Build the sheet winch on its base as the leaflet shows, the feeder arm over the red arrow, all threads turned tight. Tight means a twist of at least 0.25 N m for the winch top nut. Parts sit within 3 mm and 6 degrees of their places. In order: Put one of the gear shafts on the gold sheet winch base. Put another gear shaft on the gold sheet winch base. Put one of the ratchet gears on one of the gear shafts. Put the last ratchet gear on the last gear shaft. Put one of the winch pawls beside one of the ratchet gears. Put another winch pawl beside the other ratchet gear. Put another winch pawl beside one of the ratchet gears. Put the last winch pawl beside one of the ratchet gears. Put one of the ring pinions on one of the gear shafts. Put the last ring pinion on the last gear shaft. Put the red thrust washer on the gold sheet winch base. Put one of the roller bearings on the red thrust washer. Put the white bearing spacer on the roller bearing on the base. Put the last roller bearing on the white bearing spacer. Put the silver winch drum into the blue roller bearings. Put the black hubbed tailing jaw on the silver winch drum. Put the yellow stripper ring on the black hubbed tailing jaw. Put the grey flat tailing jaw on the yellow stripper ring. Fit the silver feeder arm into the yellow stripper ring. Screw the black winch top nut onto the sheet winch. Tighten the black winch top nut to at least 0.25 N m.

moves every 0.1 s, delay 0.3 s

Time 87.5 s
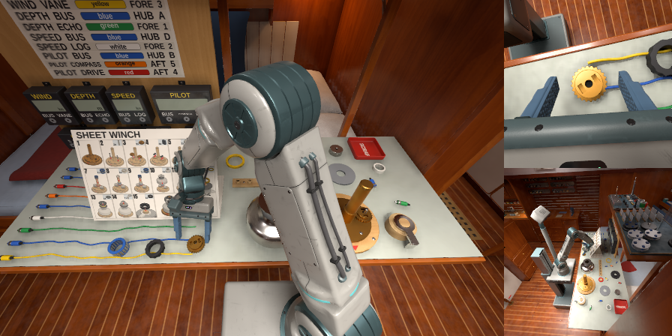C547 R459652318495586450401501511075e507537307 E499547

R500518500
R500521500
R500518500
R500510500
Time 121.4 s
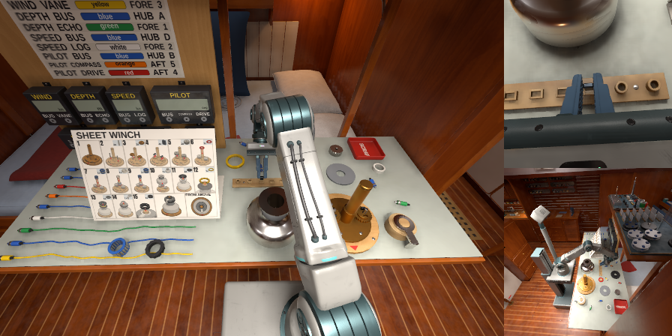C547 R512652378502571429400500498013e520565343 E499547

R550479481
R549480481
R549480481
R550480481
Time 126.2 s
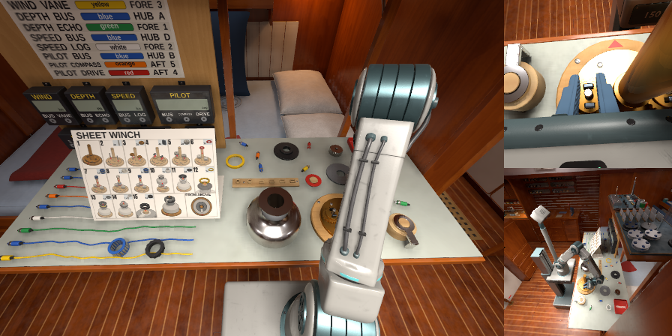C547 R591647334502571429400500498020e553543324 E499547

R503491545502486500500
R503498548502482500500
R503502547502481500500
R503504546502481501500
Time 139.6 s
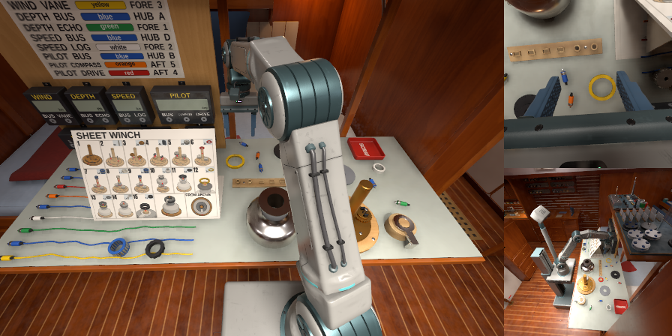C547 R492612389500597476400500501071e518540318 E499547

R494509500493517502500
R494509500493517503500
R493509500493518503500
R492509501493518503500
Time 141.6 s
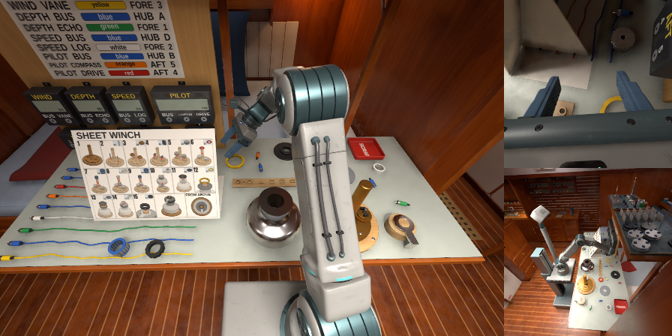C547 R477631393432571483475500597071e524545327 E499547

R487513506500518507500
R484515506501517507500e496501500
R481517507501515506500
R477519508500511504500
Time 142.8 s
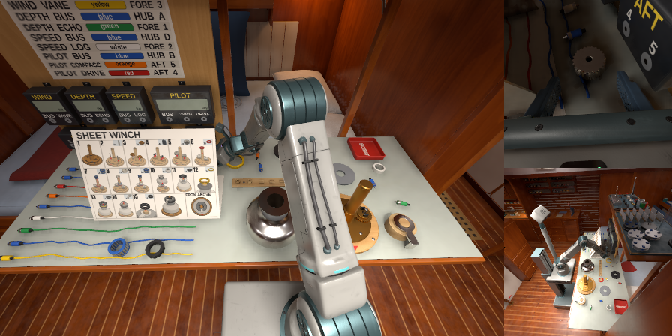C547 R453651401419556517521501598071e519552333 E499547

hold
R491506503500501500500
R482511505
R479514505
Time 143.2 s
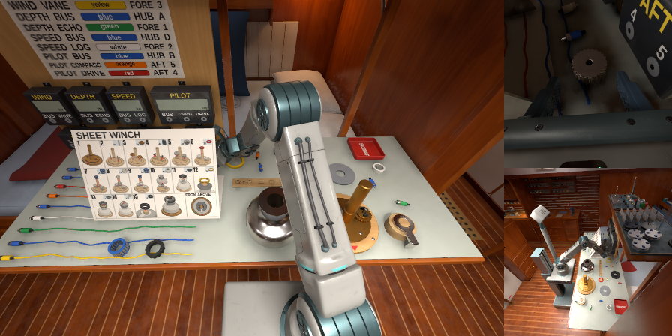C547 R451653401419556517521500598071e517554334 E499547

R482512505
R485510504
R486508504
R491505502
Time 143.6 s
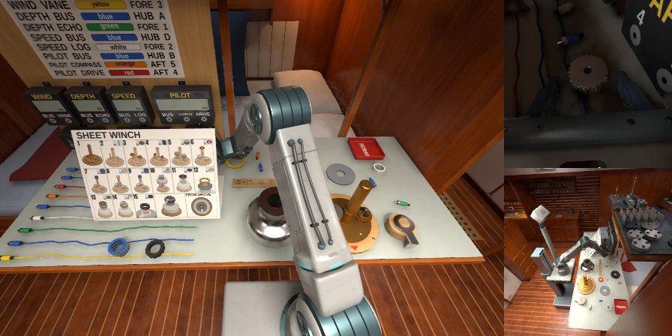C547 R446656403419556518522500598071e515558336 E499547

hold
R501500500
hold
hold
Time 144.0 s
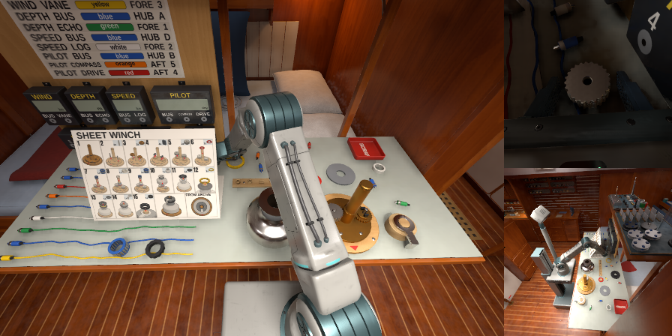C547 R440660404419556518522500598071e512562338 E499547

hold
R500500500500500500460
R500500500500500500460
R500500500500500500460
R500500500500501500490
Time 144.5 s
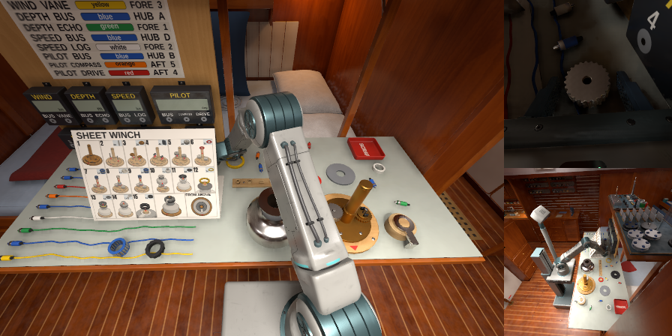C547 R440660404419556518522500598071e512562339 E499547

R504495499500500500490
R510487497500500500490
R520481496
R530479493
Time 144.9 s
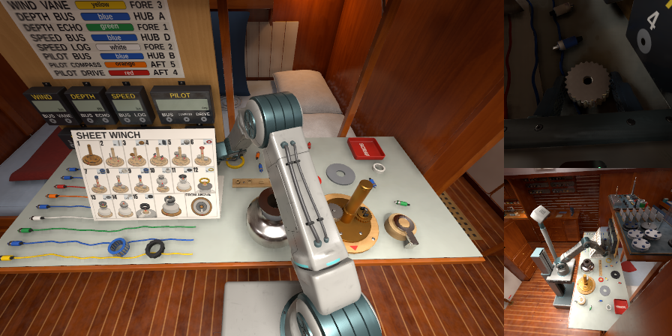C547 R440660404419556519523500597055e512562339 E499547

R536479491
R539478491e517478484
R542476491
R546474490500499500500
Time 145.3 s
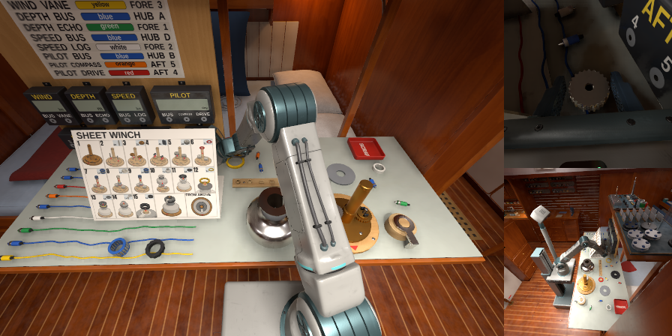C547 R450653402419556519523500597056e516555335 E499547

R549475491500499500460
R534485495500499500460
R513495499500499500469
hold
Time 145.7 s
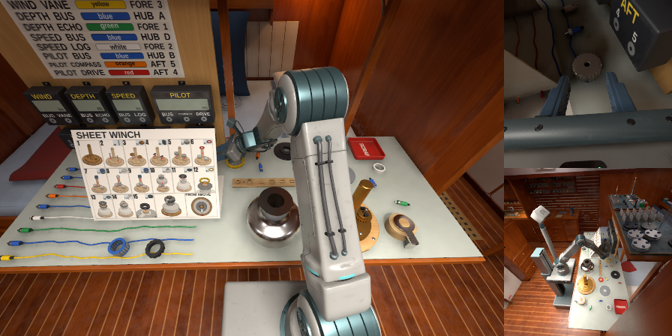C547 R468642398419556519523500597045e524546328 E499547

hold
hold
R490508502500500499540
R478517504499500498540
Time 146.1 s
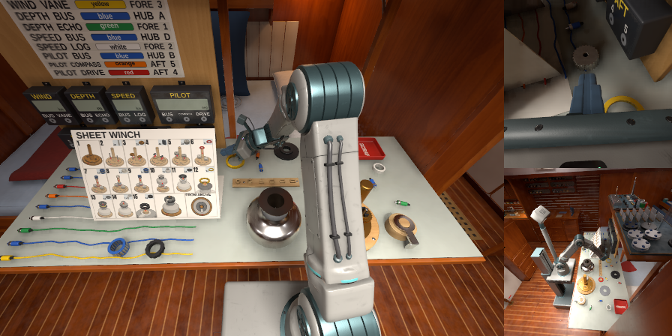C547 R474640397419556518522500598000e528543325 E499547

R472521504499499497540
R473521504499499497530
R474520504500500497500
R474520504500500497500
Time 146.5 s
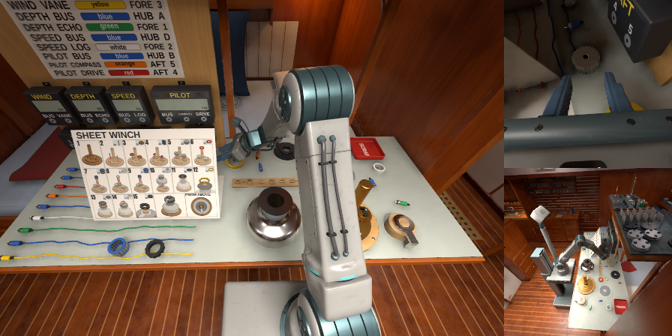C547 R468644398420558517522500598052e526545327 E499547

R477517504
R481513503500500499500
R484511503
R484510503
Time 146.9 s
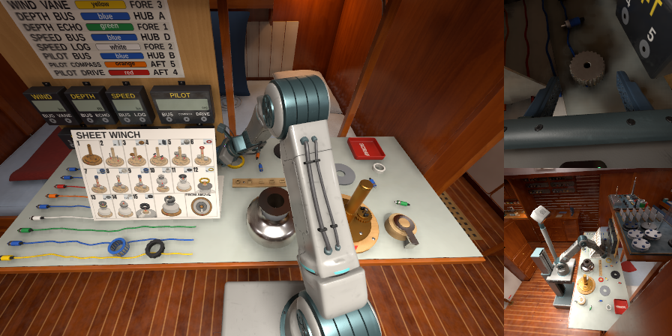C547 R457653400423561516520500598070e520551332 E499547

R485511503
R487510504
R492506502
hold
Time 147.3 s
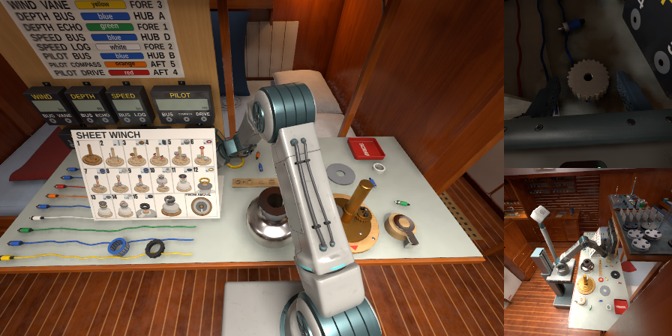C547 R450657401423562516520500598070e516555335 E499547

hold
R500499500
hold
hold
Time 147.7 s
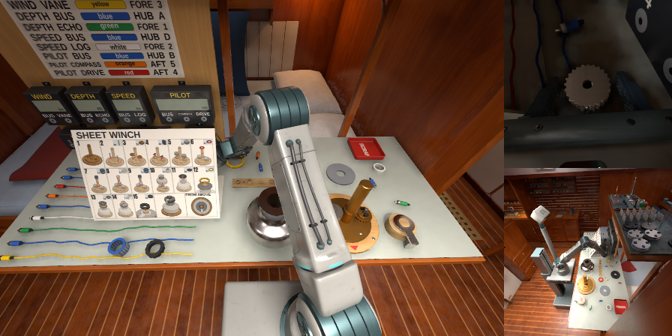C547 R447660402423562516521500598070e514558337 E499547

R500500500500500500460
R500500500500500500460
R500500500500500500460
R500500500500500500490
R502496500500500500490
R505489499500500500490
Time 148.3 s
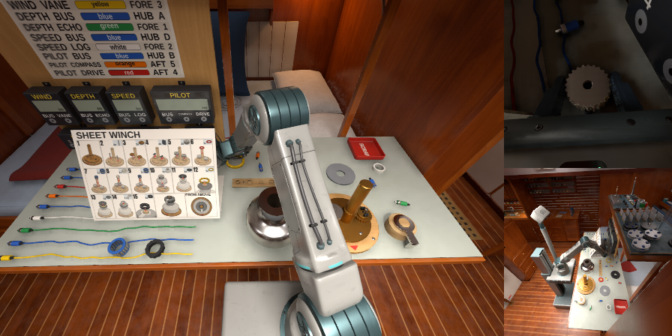C547 R447660402423562516520500598055e514558337 E499547

R511482497
R520481495
R528480494
R532480494
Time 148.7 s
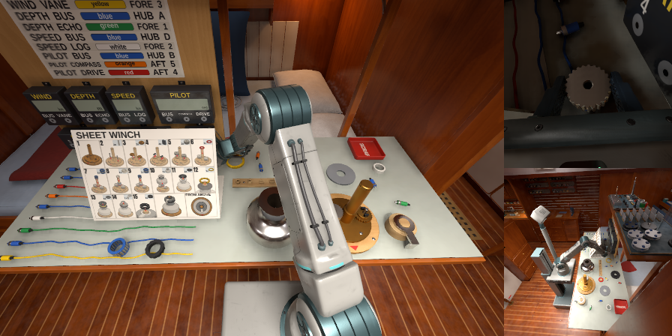C547 R448657402423562516521500598055e514557335 E499547

R535478493
R540476492e515481483
R545475492499499500500
R548478494500498500500
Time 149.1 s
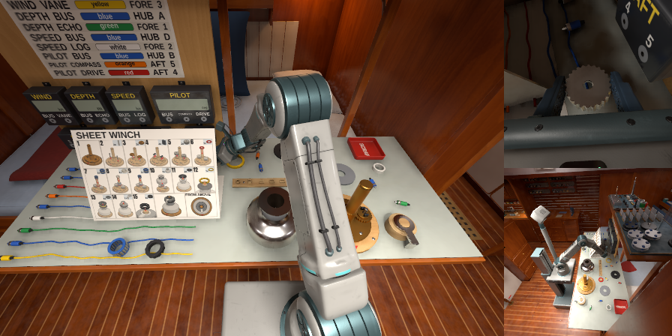C547 R460649399423562517521500598055e520550331 E499547

R551482496500497500500
R554486498500497500500
R556489496500496500500
R557491494500496500500
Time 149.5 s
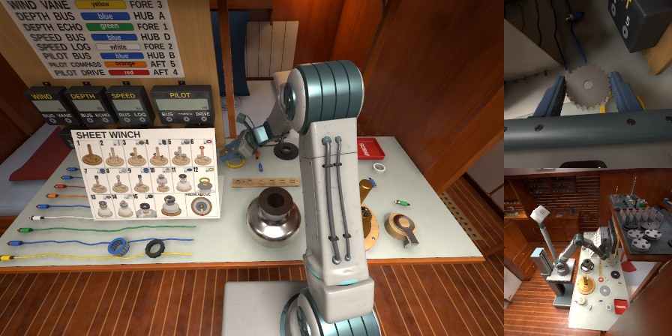C547 R478639397423562515519500598055e527542324 E499547

R556493489499496500500
R555496483500495500500
R553498479500495500500
R552499476500496500500
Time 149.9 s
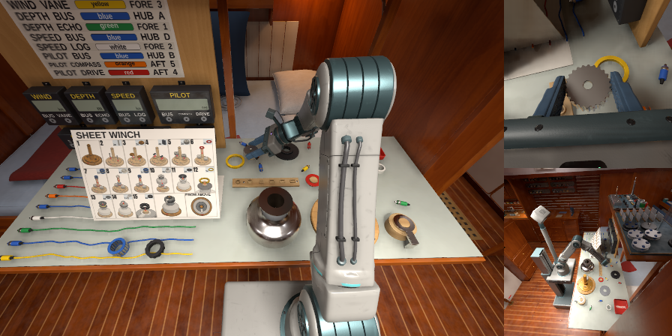C547 R502634394422562511514500599055e536540322 E499547

R552500475500496500500
R552501474500496500500
R552501475500495500500
R552500474499495500500
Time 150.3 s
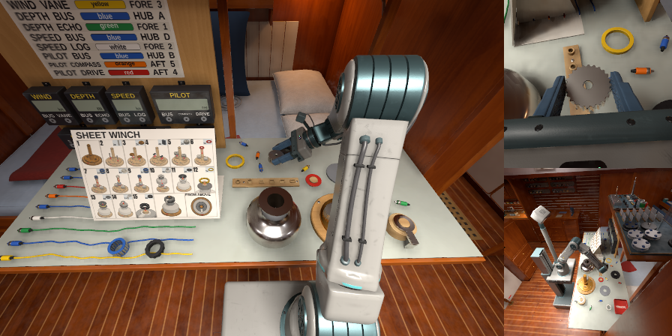C547 R524634385422562507508500600055e545538320 E499547

R552500474499496500500
R552500475500496500500e518505501
R552501475500496500500
R552501475500496500500
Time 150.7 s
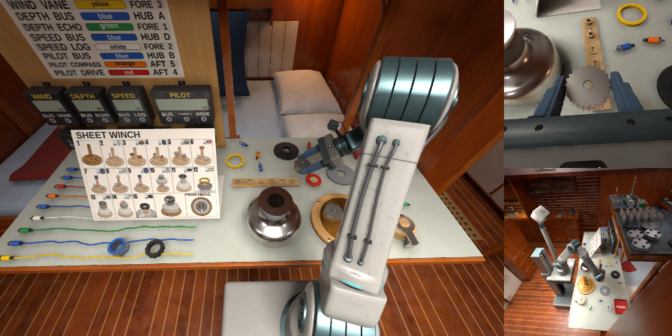C547 R545633374421561502502500600055e553538318 E499547

R552500474500496500500
R552500474500495500500
R551500474500495500500
R551500474500496500500
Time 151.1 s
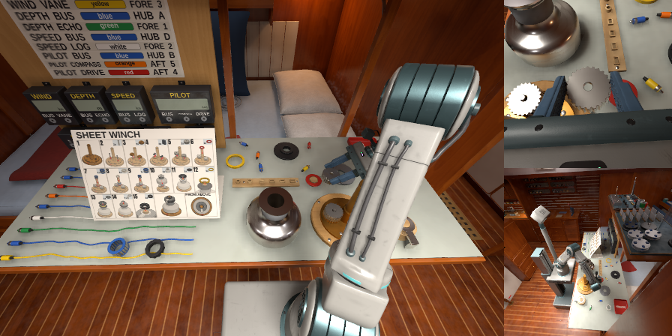C547 R567634364421561498497500600055e562541319 E499547

R539500469500496500500
R519500461500496499500
R501504462499496499500
R494511472
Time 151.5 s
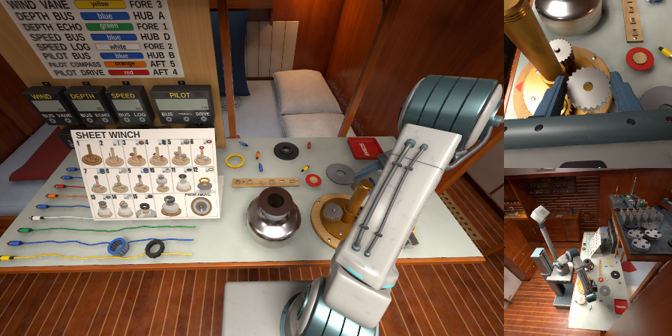C547 R588634352421561493491500600055e572545319 E499547

R495513486
R498508495500499501500
hold
hold
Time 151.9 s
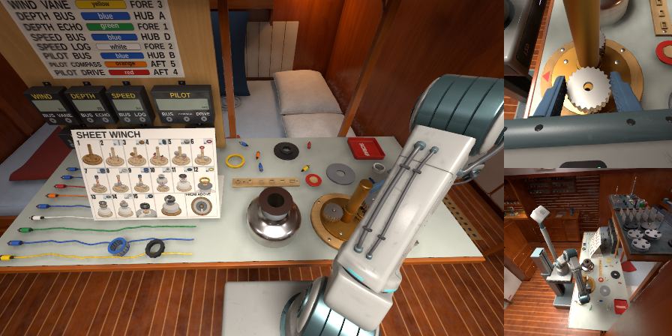C547 R590637339422562489487500599055e575543315 E499547

hold
R498500501500502500500
R497502501500504500500
R497506500500504500500
R499510500
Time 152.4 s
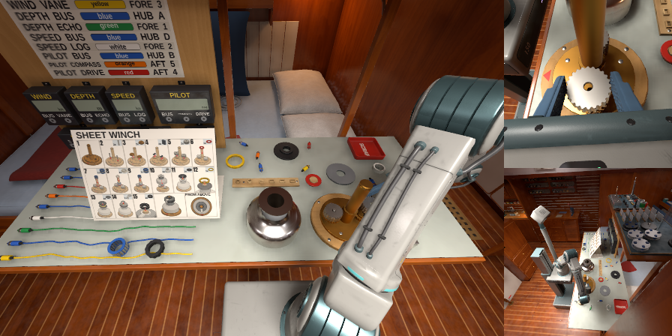C547 R589638338422561489486500599055e575544315 E499547

R499511500
R499510500
R499507500
R499507500
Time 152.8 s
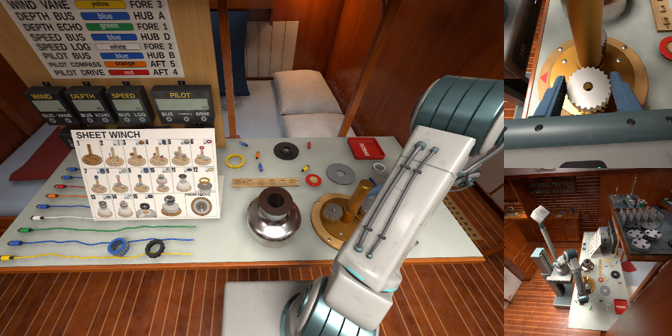C547 R588640339421561492490500600055e575544316 E499547

R500507500
R500507500
R500505500
R500503500
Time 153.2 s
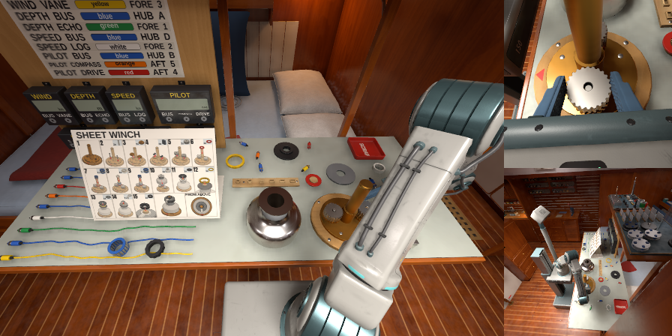C547 R588644339421561492490500600055e576546317 E499547

hold
hold
R500502500500500499525
hold
